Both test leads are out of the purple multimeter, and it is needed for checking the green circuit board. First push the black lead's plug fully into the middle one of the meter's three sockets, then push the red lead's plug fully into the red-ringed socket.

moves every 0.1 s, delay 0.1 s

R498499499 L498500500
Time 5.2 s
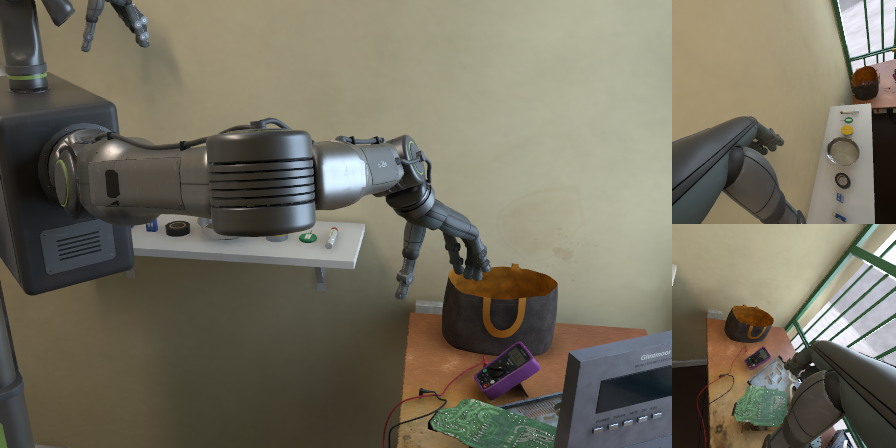C523 R541630501500600500580500560114t518487647i525624648m505625649r485625645l467623622e483557409 L373556655500600500420500440114t518513647i525376648m505376649r485375645l467377622e268521650

Rm500498500
Ri497500500m500477498r500488501l500497501
Ri495500500m500448482r500451492l502474508
Ri494500499m502435454r502430465l507437495
Rm503452449r503439437l509427462
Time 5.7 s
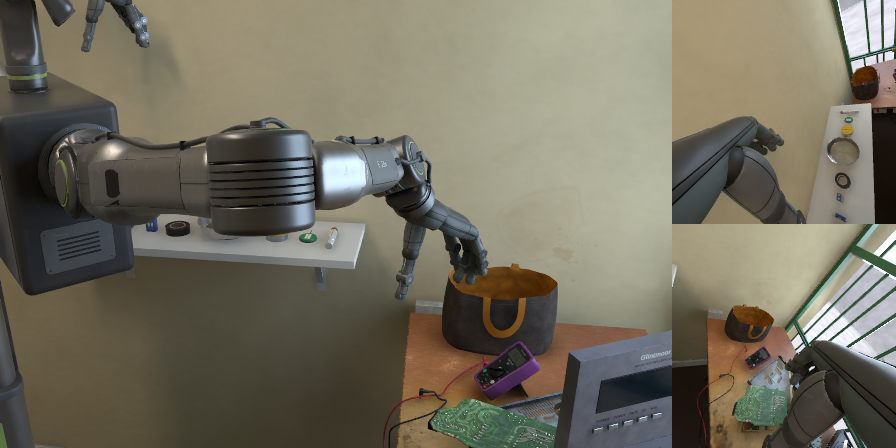C523 R541630501500600500580500560100t518487647i521623648m504586640r485593643l468608628e483557409 L373556655500600500420500440114t518513647i525376648m505376649r485375645l467377622e268521650

Rm502479462r503471444l505453445
Ri499504499l502486454
Rm500498492r500500491l500500483
Rm500500495l501500498
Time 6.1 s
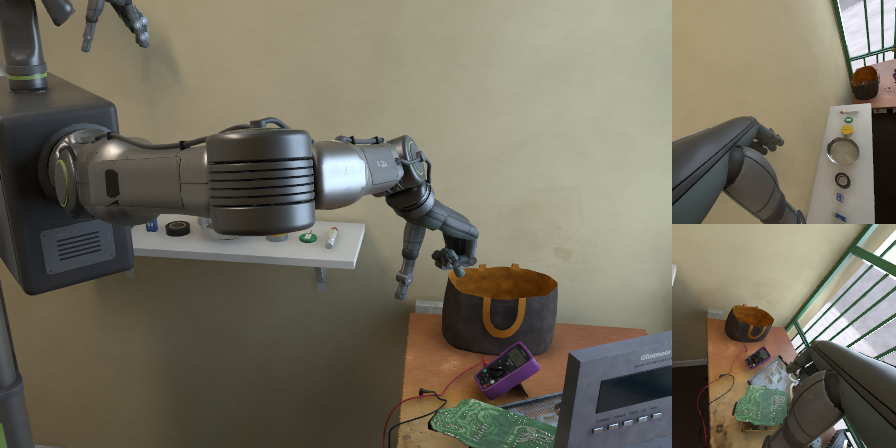C523 R541630501500600500580500560082t518487647i518621649m507552593r488548581l474546575e483557409 L373556655500600500420500440114t518513647i525376648m505376649r485375645l467377622e268521650

R499496499r500500498l501500498e500500500 L498497500
R499490499l501500498e500493500 L498490500e500490499
R498480499e500482500 L498481500e500481498
R498471499l500500498e499464503 L498472500e500471495
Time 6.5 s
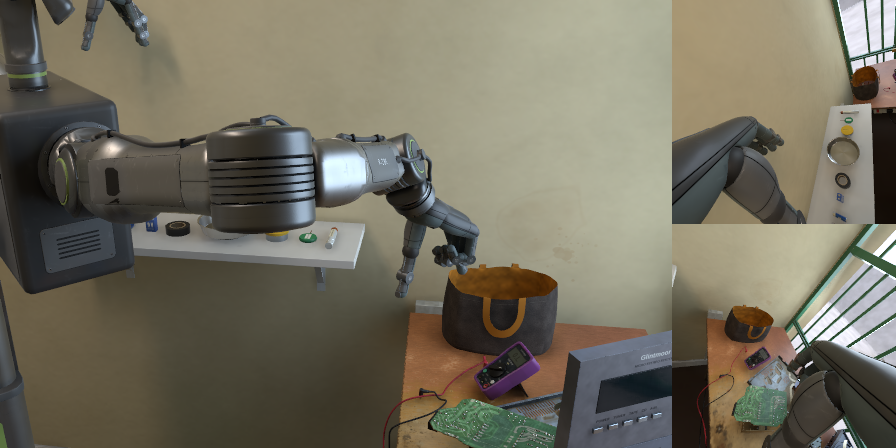C523 R541628501500600500580500560083t518487647i518624648m507552589r488548579l475546573e483557409 L373555655500600500420500440114t518513647i525376648m505376649r485375645l467377622e268520650

R498464499e498444508 L498466499e499464491
R498463499e498445508 L498464500e499463492
R498464499e499453505 L498466500e500465495
R498467500e500466501 L498468500e500468499
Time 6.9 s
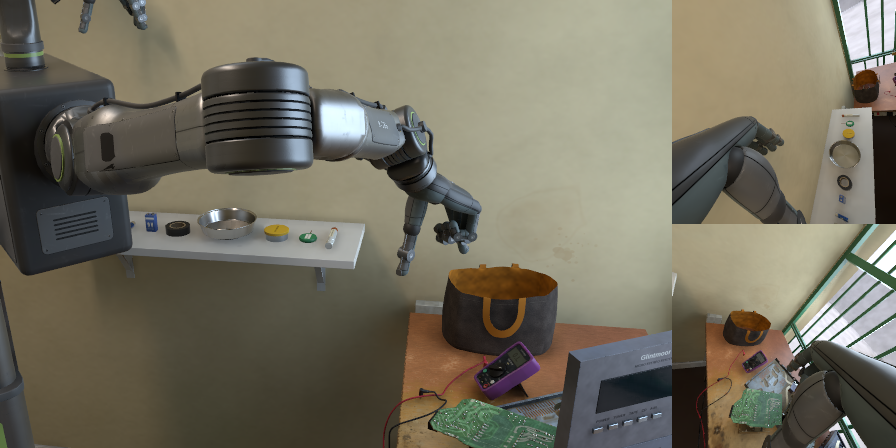C523 R541619501500600500580500560083t518487647i518624648m507552589r488548578l474546571e482542411 L373546654500600500420500440114t518513647i525376648m505376649r485375645l467377622e267511647

R498470499e500476498 L499471500e501471502
R498476499e503501491 L499477499e502478510
R498485499 L499485499
hold
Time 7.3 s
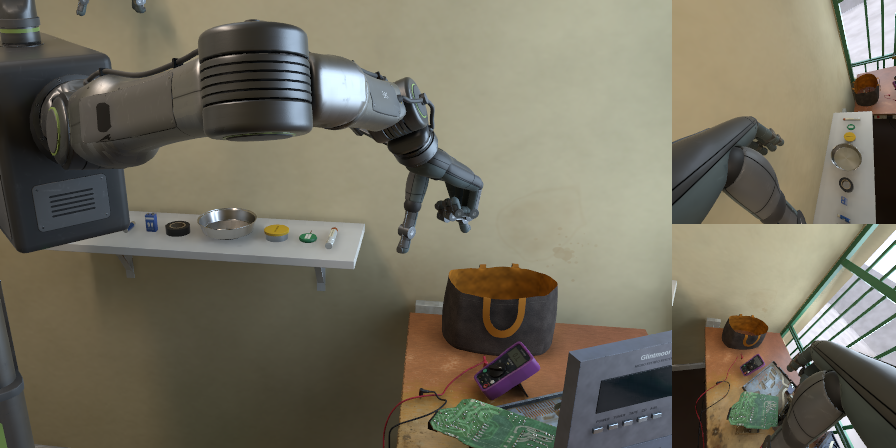C523 R541609501500600500580500560083t518487647i518624648m507552589r488548578l474546571e482534411 L373536655500600500420500440114t518513647i525376648m505376649r485375645l467377622e267501648

L498498500
hold
hold
hold
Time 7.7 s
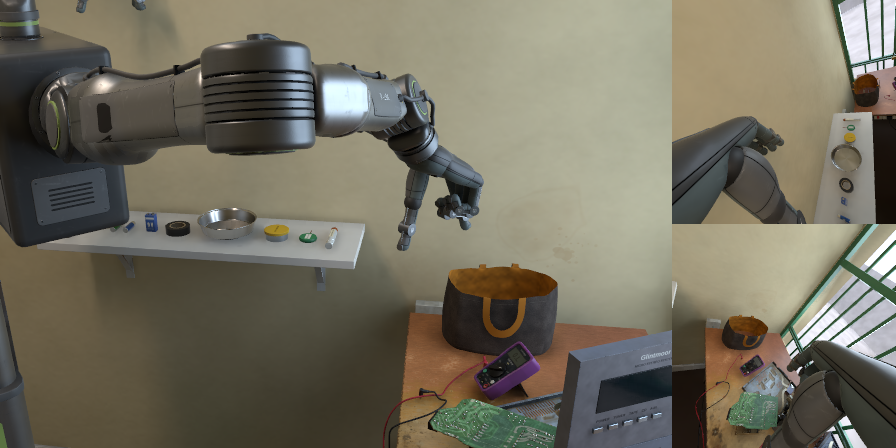C523 R541609501500600500580500560083t518487647i518624648m507552589r488548578l474546571e483537409 L373535654500600500420500440114t518513647i525376648m505376649r485375645l467377622e268500649

hold
hold
R499503501t500507501i500492501
R500508504500501500500t500510501i500489501
R500513507t500512501i500487501
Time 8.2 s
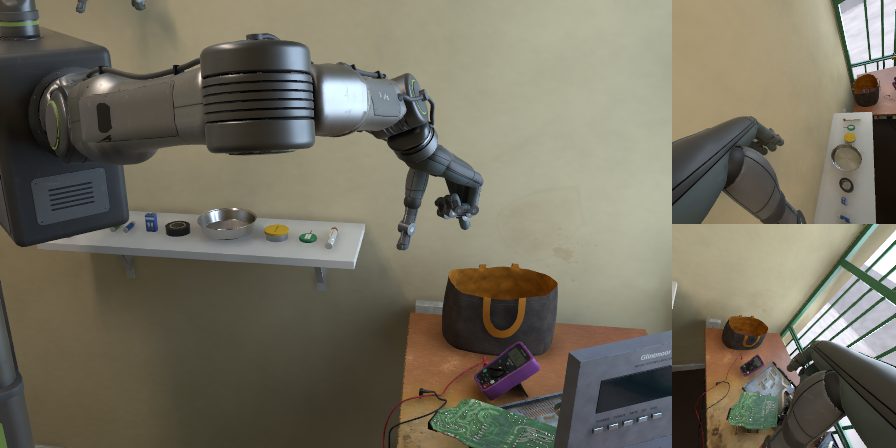C523 R541609501500600500580500560081t518488647i518622648m507552589r488548578l474546571e483538409 L373535655500600500420500440114t518513647i525376648m505376649r485375645l467377622e268500650

R501515508500502500500t500511500i500489500
R501519510500505500500t500511500i500489500
R501522513501511500500t500511500i500489500
R501525515501516501500t500511500i500489500
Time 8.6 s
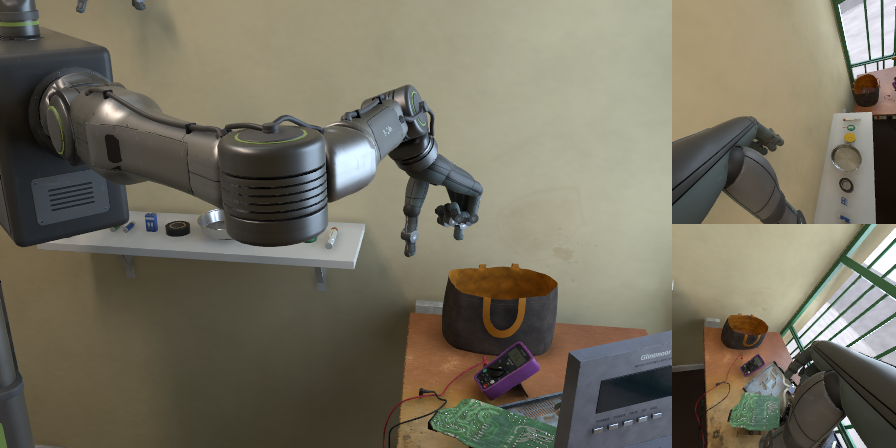C523 R541614503499600500581500559058t518503648i518606649m507552589r488548578l474546571e486560408 L373535654500600500420500440114t518513647i525376648m505376649r485375645l467377622e268500650

R502529518501520501500t500511500i500489500
R503532519501523501500t500510500i500489500
R503535521502524502500t500510500i500489500
R503537521503525502500t500509500i500489500
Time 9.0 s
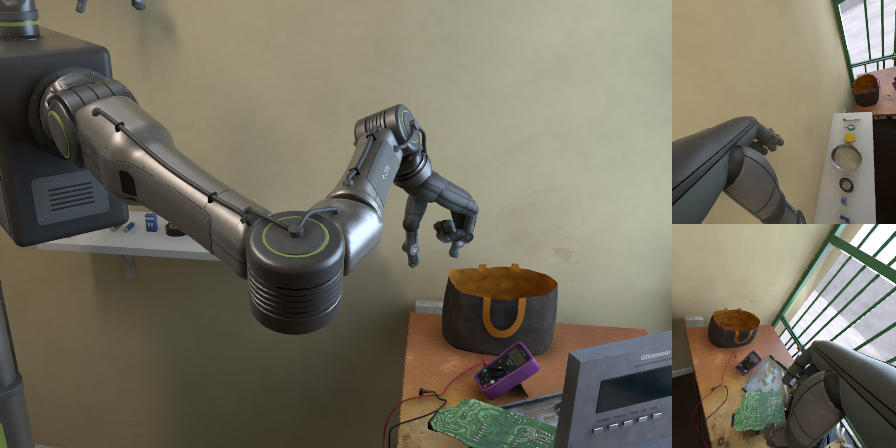C523 R542623508498600502591501542038t518517648i518592649m507552589r488548578l474546571e491589417 L373535654500600500420500440114t518513647i525376648m505376649r485375645l467377622e268500650

R502538521503526502500t500510500i500489500
R502539521503526502500t500510500i500489500
R502539521504526502500t500510500i499495500
R503540520505526502500t500510500i500495500
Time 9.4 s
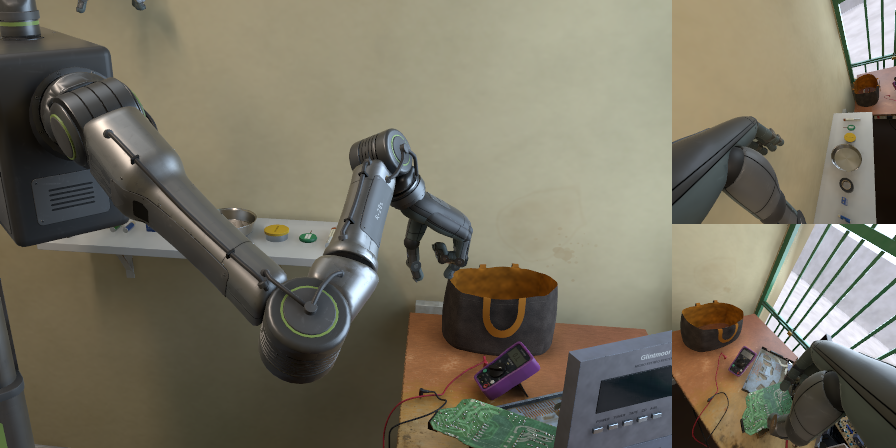C523 R544634515497600507599502516020t518528648i519579649m507552589r488548578l474546571e490616434 L373535655500600500420500440114t518513647i525376648m505376649r485375645l467377622e268500650

R503541520505525502500t500504499i500495499m500500499
R503541519506525502500t501516495i503480494m500500497r500500498l501501498
R502542519506525503500t500501500i500498500m500499500r500500501l501500500
R503542519507525503500t500506499i500496499m500499500r501500500l500500499
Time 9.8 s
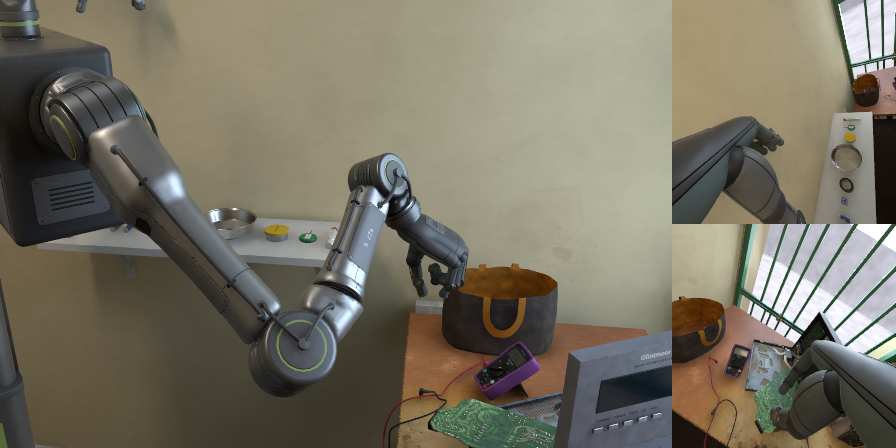C523 R545647522497599514599505489005t518538647i519570648m507552588r488548578l475546571e485635452 L373535655500600500420500440114t518513647i525376648m505376649r485375645l467377622e268500650

R503542519507525504500t501517494i502487494m500500498r500500498l500500498
R503541519507525504500t500497501i499505501m500500501r500500501l500500501
R503540518506525505500m500500501r500500501l500500501
R503540518506524505500i498511504m500500502r500500502
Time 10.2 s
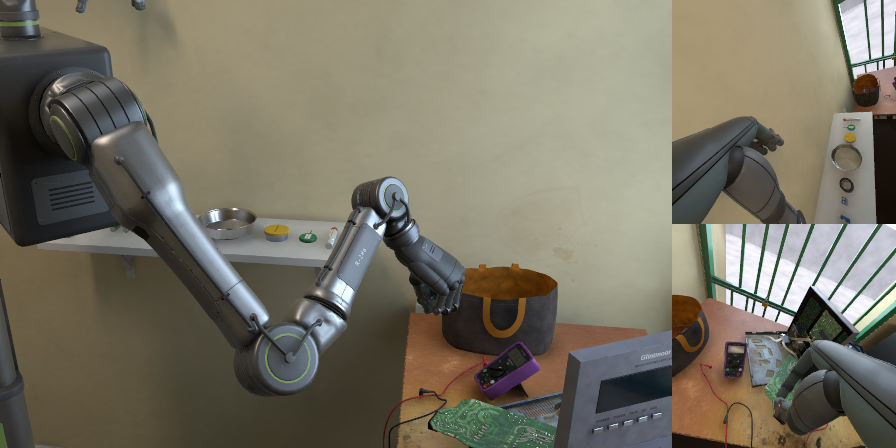C523 R546660529497597522592511463000t518548645i520562646m507552586r488548577l475546569e478647466 L372535655500600500420500440114t518513647i525376648m505376649r485375645l467377622e268500650

R503539517505524506500
R502539517504524507500
R502538516503524508500
R502536516502524508500
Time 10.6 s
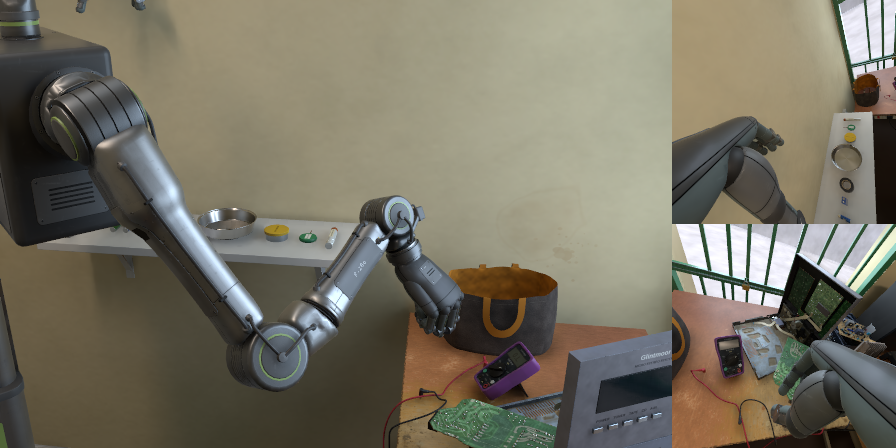C523 R547673535497596529578520441006t518538648i518573649m507552589r488548579l474546571e474652478 L372535655500600500420500440114t518513647i525376648m505376649r485375645l467377622e268500650

R502535515501524509500
R502533514499524509500
R502531514498524510500
R502530513497524510500
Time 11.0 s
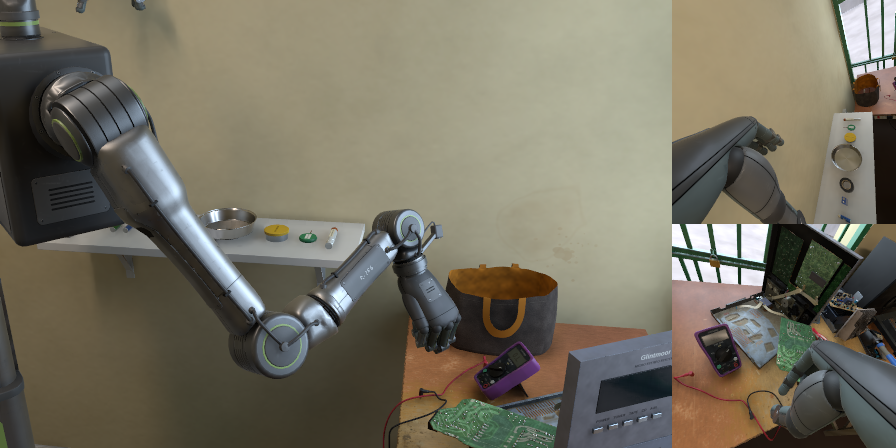C523 R548685540495595531558528424006t518538648i518573649m507552589r488548579l474546571e473653489 L372535655500600500420500440114t518513647i525376648m505376649r485375645l467377622e268500650

R501529512496523510500
R501528511495523510500
R501527510494523510500
R501526509493523510500
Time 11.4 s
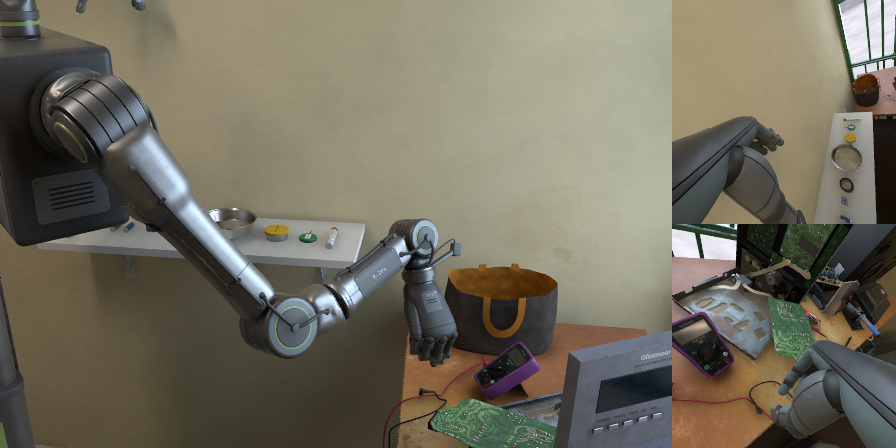C523 R548694545493595529533530411006t518538648i518573649m507552589r488548579l474546571e477650500 L372535655500600500420500440114t518513647i525376648m505376649r485375645l467377622e268500650

R501524508492522510500
R501524507492522510500
R500523506491519510500
R499521505491516509500
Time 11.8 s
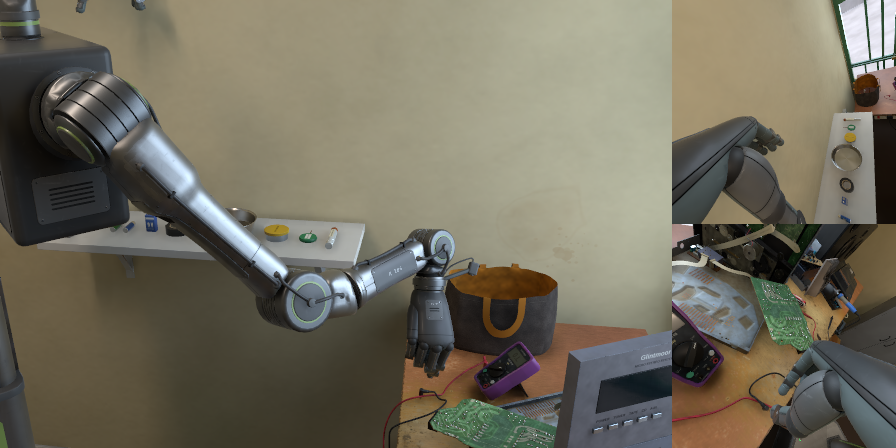C523 R549703547488596524507525403006t518538648i518573649m507552589r488548579l474546571e483643511 L372535655500600500420500440114t518513647i525376648m505376649r485375645l467377622e268500650

R498514503493510506500
R498507501
hold
hold
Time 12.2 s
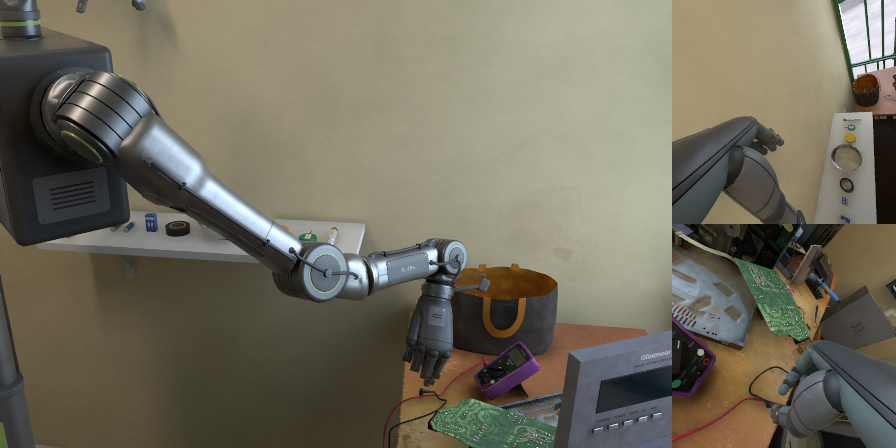C523 R548709549484597518492517402006t518538648i518573649m507552589r488548579l474546571e489635520 L373535655500600500420500440114t518513647i525376648m505376649r485375645l467377622e267500650

hold
hold
hold
hold
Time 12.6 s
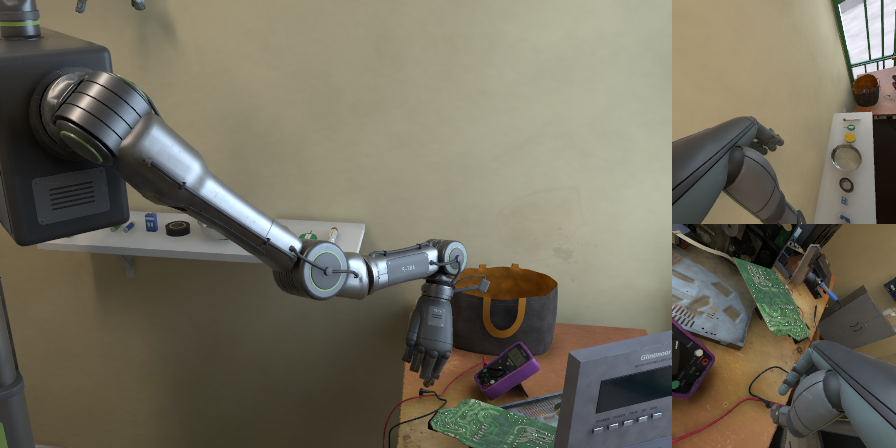C523 R548709549484597517491516402006t518538648i518573649m507552589r488548579l474546571e489635520 L372535655500600500420500440114t518513647i525376648m505376649r485375645l467377622e267500650

hold
R499498498
hold
hold
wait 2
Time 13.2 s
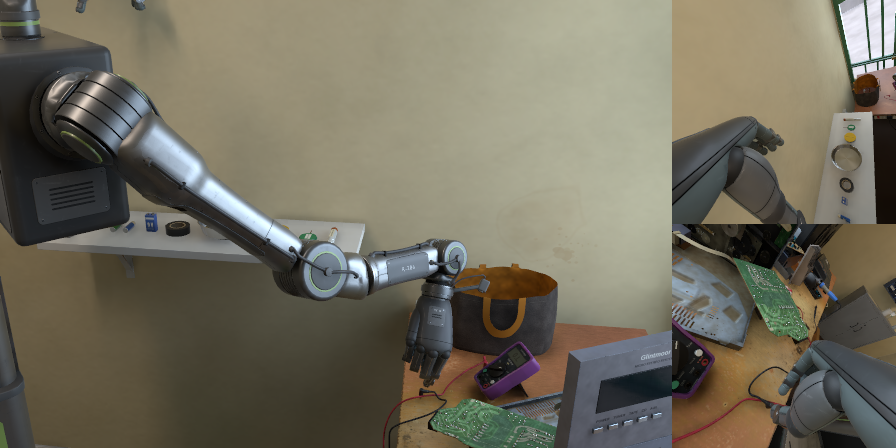C523 R548709549484597517491516402006t518538648i518573649m507552589r488548579l474546571e489635520 L372535655500600500420500440114t518513647i525376648m505376649r485375645l467377622e267500650

R498505500498497500500
R496511502495494500500
R495516504494491500500
R495517505493491500500
R495516504495493500500
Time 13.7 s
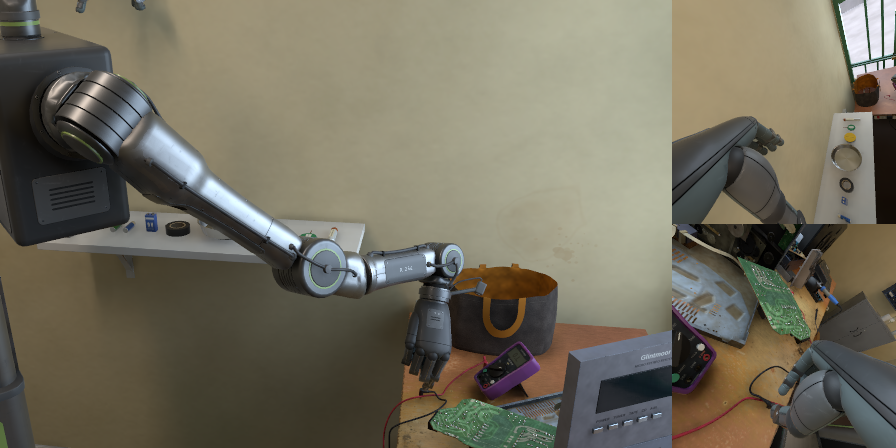C523 R547712549483598513496512401006t518538648i518573649m507552589r488548579l474546571e488634523 L372535655500600500420500440114t518513647i525376648m505376649r485375645l467377622e267500650

R496514502
R497509500 L499499498
hold
hold
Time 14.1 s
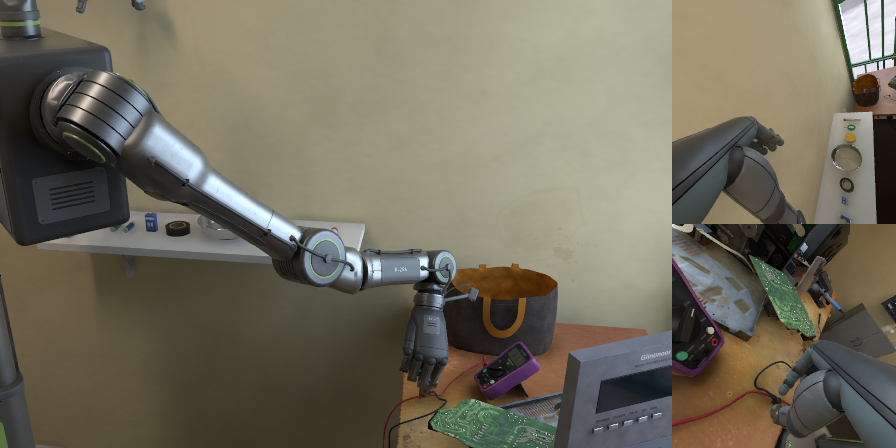C523 R546716550482598508502508400006t518538648i518573649m507552589r488548579l474546571e488632528 L372535655500600500420500440114t518513647i525376648m505376649r485375645l467377622e268500650

hold
hold
R498500499500499500500
R498501499
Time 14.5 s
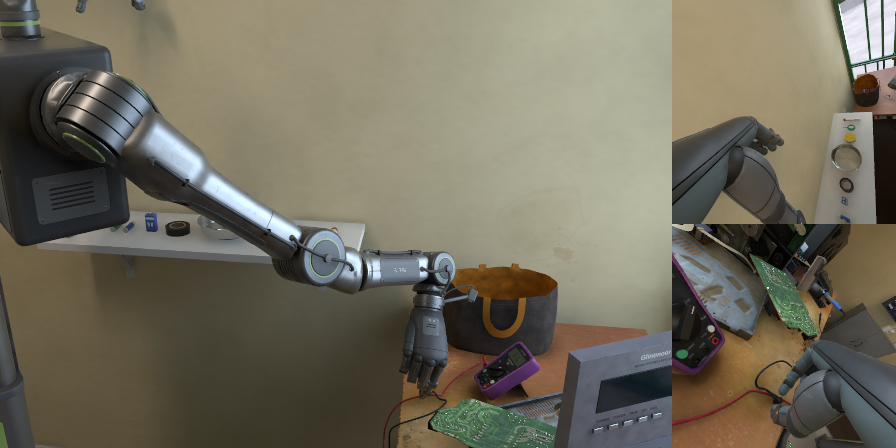C523 R546717550482598508502508400006t518538648i518573649m507552589r488548579l474546571e488632528 L372535655500600500420500440114t518513647i525376648m505376649r485375645l467377622e267500650

R498501499499499500500
hold
hold
hold
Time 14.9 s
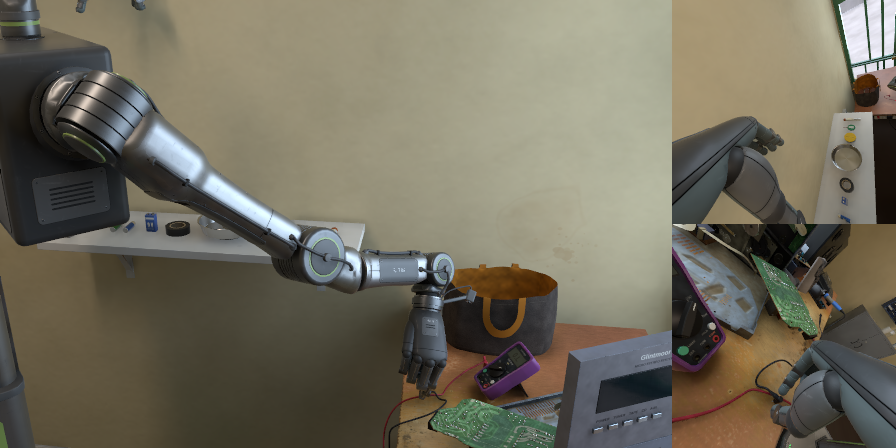C523 R546717550482598507503507400006t518538648i518573649m507552589r488548579l474546571e488632529 L372535655500600500420500440114t518513647i525376648m505376649r485375645l467377622e267500650

hold
Rt499502500i500498500
Rt500505500i501494500
hold
Rt500505500i501494500
Rt500504500i501494500
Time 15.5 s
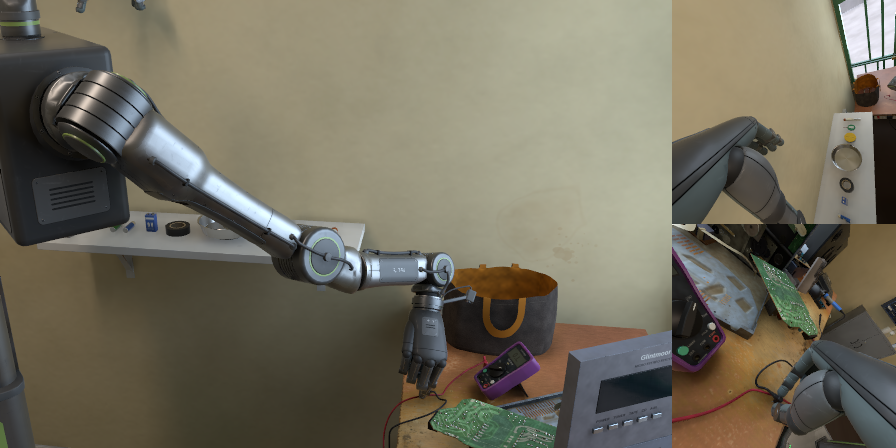C523 R546718550482598506503507400001t518542648i519568650m507552588r488548579l474546571e488632529 L372535655500600500420500440114t518513647i525376648m505376649r485375645l467377622e267500650

Rt500503499i500496499
Rt501511496i502488495m500500497r500500497l501501498
Rt502519493i503481492m500500496r500500496l501501497
Rt502521492i503480491
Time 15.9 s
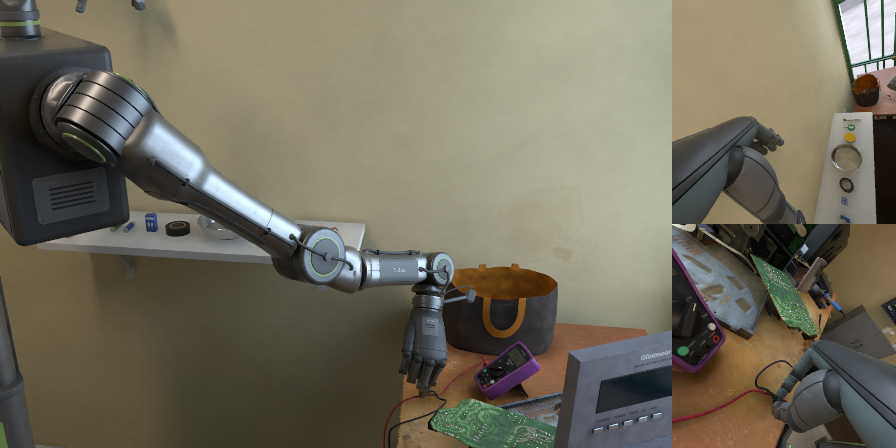C523 R546717550482598506503507400000t518543648i519566650m507552588r488548578l474546571e488632529 L372535655500600500420500440114t518513647i525376648m505376649r485375645l467377622e267500650

Rt502521492i503479491m500500496r500500496l501501497
Rm500500496l501501497
Rr500500497
Rm500500496r500501497l500500497
